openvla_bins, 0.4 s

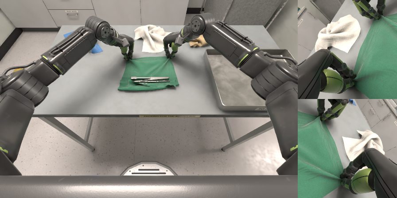R 99 -212 700, -1 52 85, -72 -59 36, 0, tips 13 37 125, 22 47 125, 7 49 126, -10 43 56, -22 42 51. L -98 -204 698, 1 53 85, -58 69 -42, 0, tips 15 -39 125, 26 -47 125, 7 -49 126, -10 -43 56, -22 -42 51. Base. Head 0 58. Camera 1326, 0 -53 -85

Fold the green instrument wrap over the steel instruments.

131 127 128 128 128 128 52 125 93 140 133 155 134 130 157 135 128 126 135 128 126 134 125 127 128 128 128 128 51 125 165 140 133 101 134 130 99 135 128 130 134 128 129 132 128 128 128 128 128
